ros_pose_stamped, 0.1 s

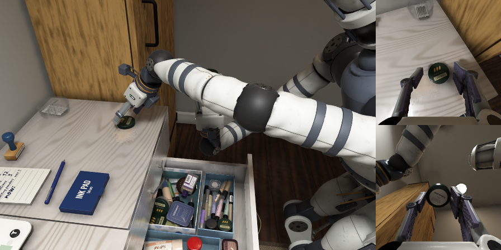R 436 -79 427, 6 3 100, -99 -15 7, 54. L 673 -46 331, 54 -23 -81, -39 -92 0, 68. Camera 409 630 812, 10 -80 -60, -99 -12 1
right_pose: {position: {x: 0.4362, y: -0.0787, z: 0.4273}, orientation: {x: 0.015, y: 0.032, z: 0.760, w: 0.649}}
right_gripper: {position: 0.0535}
left_pose: {position: {x: 0.6729, y: -0.0460, z: 0.3306}, orientation: {x: 0.932, y: -0.192, z: 0.303, w: 0.061}}
left_gripper: {position: 0.0680}

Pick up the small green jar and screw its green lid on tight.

right_pose: {position: {x: 0.4362, y: -0.0787, z: 0.4275}, orientation: {x: 0.015, y: 0.032, z: 0.760, w: 0.649}}
right_gripper: {position: 0.0417}
left_pose: {position: {x: 0.6730, y: -0.0471, z: 0.3295}, orientation: {x: 0.932, y: -0.192, z: 0.302, w: 0.062}}
